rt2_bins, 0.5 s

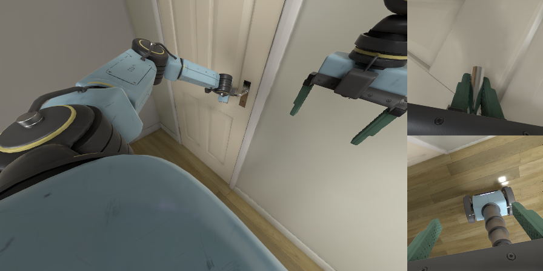R 414 70 1181, 0 0 -100, 0 -100 0, 110. L 625 520 984, 66 41 -63, 55 31 77, 16. Camera 70 62 1368, 45 54 -71, 77 -64 0

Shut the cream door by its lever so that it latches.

0 128 128 128 128 128 128 0 124 133 148 175 131 126 255
